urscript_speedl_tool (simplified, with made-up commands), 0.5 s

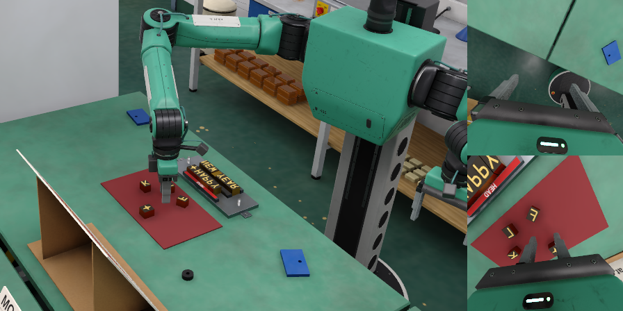R -88 998 1420, 1 100 0, 19 0 -98, 36. L 522 822 1125, 0 100 0, -78 0 62, 110. Base. Camera 1055, 5 52 85, 100 -9 0

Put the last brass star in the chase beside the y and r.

right: speedl(in_tool([-0.083, 0.028, 0.017, 0.00, 0.00, -0.80]), a=5)
right: rq_move(171)
left: speedl(in_tool([0.000, 0.000, 0.000, 0.00, 0.00, 0.00]), a=5)
left: rq_move(0)
set_base([0.000, 0.000, 0.000])
